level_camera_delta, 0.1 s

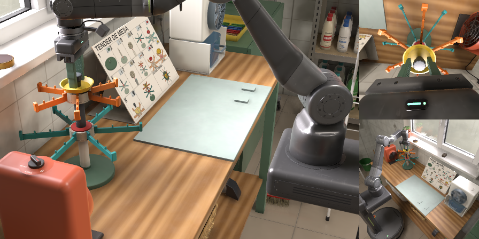R -270 555 1213, 0 100 0, -18 0 -98, 42. Base. Camera 859, 0 49 87, 100 -1 0

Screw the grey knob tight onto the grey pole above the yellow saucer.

R500500500500499501500 B500500500
